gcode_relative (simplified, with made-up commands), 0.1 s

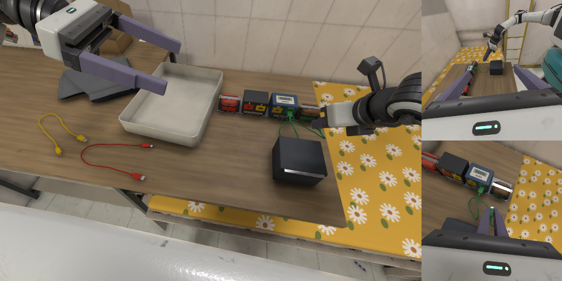R 539 -233 89, 53 8 -84, 22 -97 5, 12. L 426 149 303, 10 -92 -37, -99 -13 5, 128. Base. Head 11 54. Camera 141 14 489, 57 11 -81, 19 -98 0

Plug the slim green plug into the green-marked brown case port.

T1 G91 G1 X10.7 Y-2.0 Z-8.1 A1.0 B-1.3 C-3.0 S0.0
